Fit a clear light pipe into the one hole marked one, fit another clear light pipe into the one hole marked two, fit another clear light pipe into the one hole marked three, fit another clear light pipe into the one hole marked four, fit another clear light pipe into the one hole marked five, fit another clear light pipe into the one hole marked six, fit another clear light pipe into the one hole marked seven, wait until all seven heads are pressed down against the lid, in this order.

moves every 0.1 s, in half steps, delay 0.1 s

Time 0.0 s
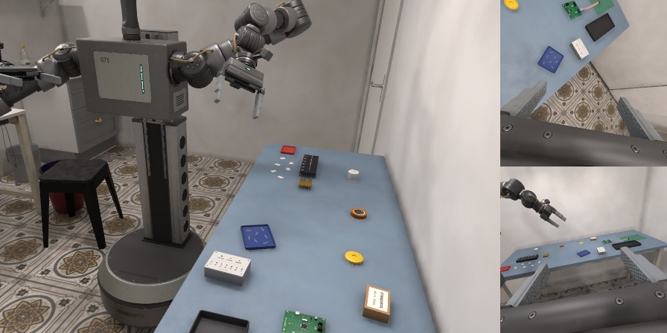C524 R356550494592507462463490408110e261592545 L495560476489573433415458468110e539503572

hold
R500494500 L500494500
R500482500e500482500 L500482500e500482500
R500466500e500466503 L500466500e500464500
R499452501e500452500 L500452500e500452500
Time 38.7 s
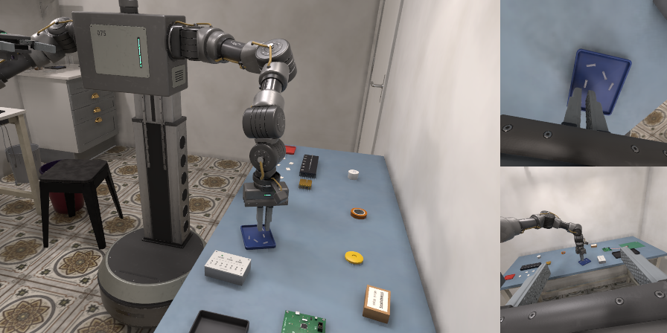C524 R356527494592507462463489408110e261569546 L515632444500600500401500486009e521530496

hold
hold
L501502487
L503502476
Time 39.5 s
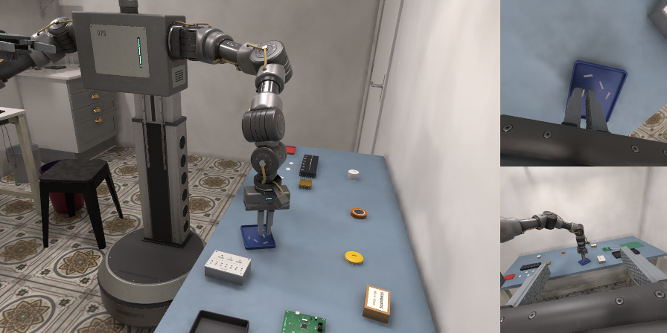C524 R356528494592507462463490408110e261569546 L516634439500600500401500485009e516532492

L503510497
L501510499
L499508499
L499504499
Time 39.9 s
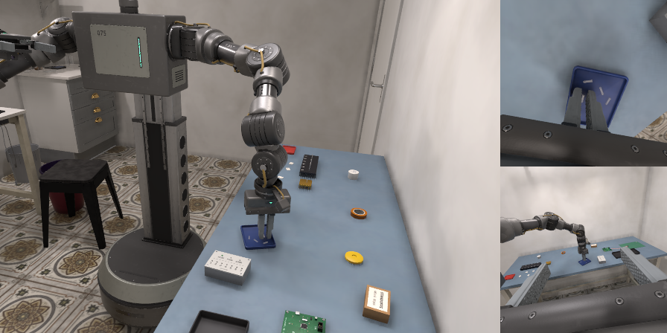C524 R356527494592507462463490408110e261569546 L516635438500600500401500486009e515534491

L500502500
hold
hold
hold
L500500500500498500491
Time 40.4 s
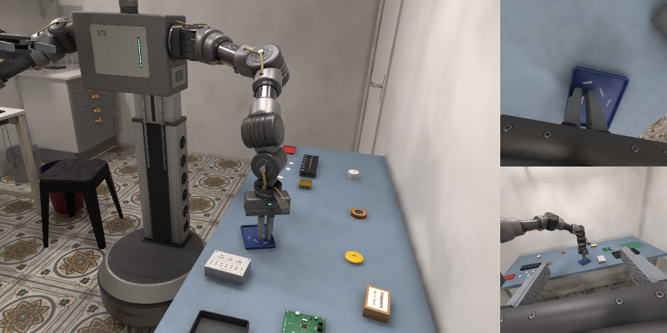C524 R356527494592507462463490408110e261569546 L516636438500600500401500486009e515534491

hold
hold
hold
hold
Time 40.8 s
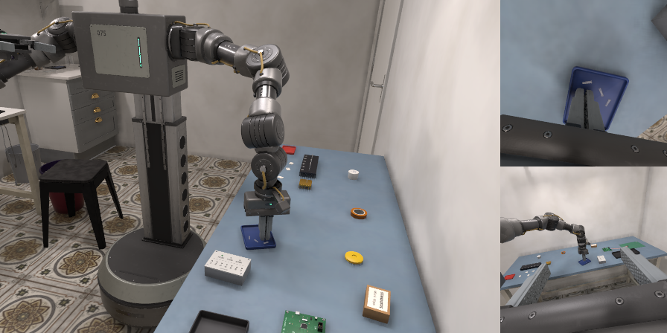C524 R356527494592507462463490408110e261569546 L516636438500600500401500485002e515534491

hold
L499478499499502499509
L495458493496504499500
L480442468482512499500
L464442442469520498509
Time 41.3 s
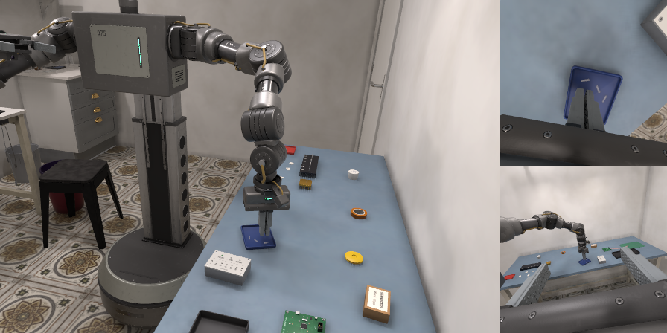C524 R356528494592507462463490408110e261569546 L515629435501600495401500488003e518530493

L450458421455528499509
L444480413448534501509
L446494412445536504509
L446498412442536506509
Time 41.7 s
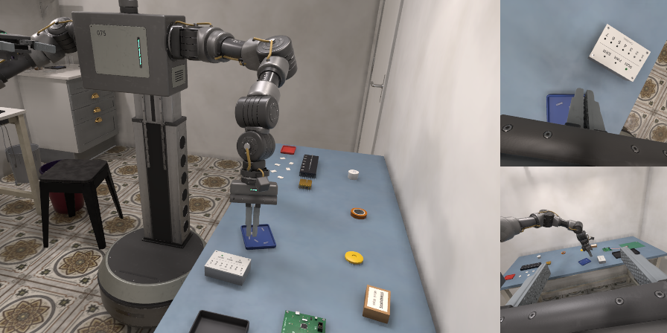C524 R356528494592507462463490408110e261569546 L504624419496593464401500510003e522529497

L449498414447534511509
L450498418454528512500e493532496
L459500432468520508509
L470502450479514505500
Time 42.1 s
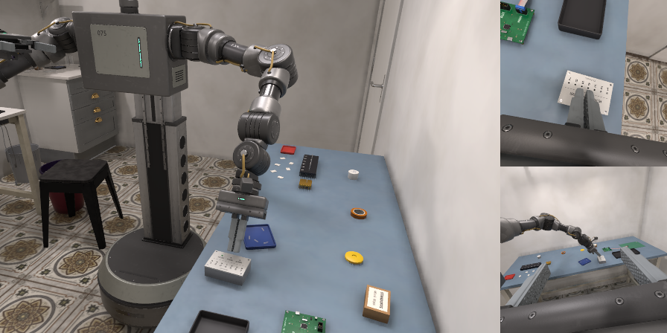C524 R357527494592507462463489408110e261569545 L494623403481577440404500529003e521535496

L482500472
hold
hold
hold
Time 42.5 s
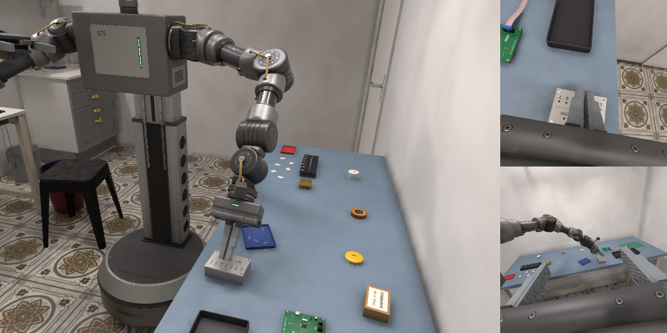C524 R356527494592507462463489408110e261569545 L492623400478574437405500532003e519537495

hold
L492504485496500502500
L486506471493500502500
L483514468493500502500
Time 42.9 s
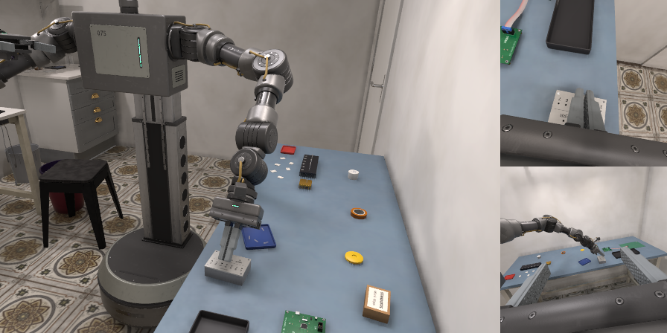C524 R356527494592507462463490408110e261569545 L491624397478573435405500532003e517538494

L488518475493500502500
L494520489
L500516497
L502510504
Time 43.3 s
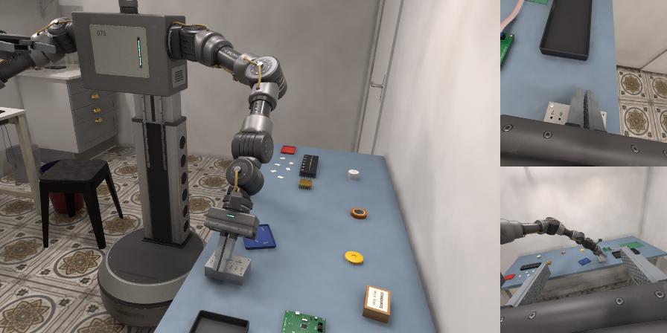C524 R356528494592507462463490408110e261569545 L489628394477571433405500532003e514542492

L502504507
L502500507
L502498507
L502496507500500500509
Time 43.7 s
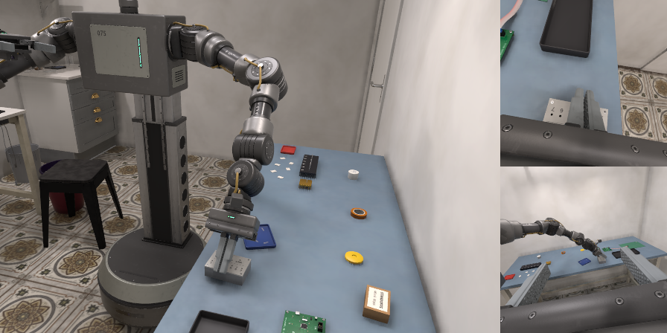C524 R356527494592507462463490408110e261569545 L490628395477571433405500532004e515542493

L503496506500500500509
L503496506500500500509
L502496504500500500509
L502498504500500500509
